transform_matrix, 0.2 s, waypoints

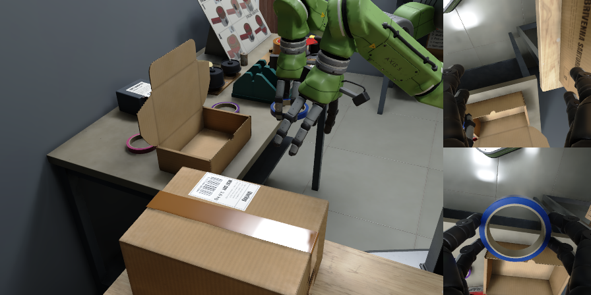R 483 -10 162, 0 0 -100, 29 96 0, 80, tips 18 -51 147, 18 46 147, -18 47 147, -18 -51 147. L 480 187 202, 26 0 -97, 62 77 16, 126, tips 18 74 147, 18 -74 147, -18 -74 147, -18 74 147. Base. Camera 628 930 665, 3 -84 -55, -100 0 -5
right matrix: -0.958 0.286 0.003 0.483 0.286 0.958 0.003 -0.010 -0.002 0.004 -1.000 0.162; gripper: 0.080; thumb: 0.018 -0.051 0.147; index: 0.018 0.046 0.147; middle: -0.018 0.047 0.147; ring: -0.018 -0.051 0.147
left matrix: -0.740 0.621 0.257 0.480 0.643 0.766 -0.001 0.187 -0.198 0.165 -0.966 0.202; gripper: 0.126; thumb: 0.018 0.074 0.147; index: 0.018 -0.074 0.147; middle: -0.018 -0.074 0.147; ring: -0.018 0.074 0.147
base: 0.000 0.000 0.000

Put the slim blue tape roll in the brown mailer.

right matrix: -0.959 0.284 0.003 0.483 0.284 0.959 0.003 -0.010 -0.002 0.003 -1.000 0.162; gripper: 0.064; thumb: 0.018 -0.039 0.147; index: 0.018 0.028 0.145; middle: -0.018 0.029 0.146; ring: -0.018 -0.032 0.146
left matrix: -0.739 0.624 0.255 0.480 0.646 0.763 0.005 0.187 -0.192 0.168 -0.967 0.202
base: 0.017 -0.046 0.070
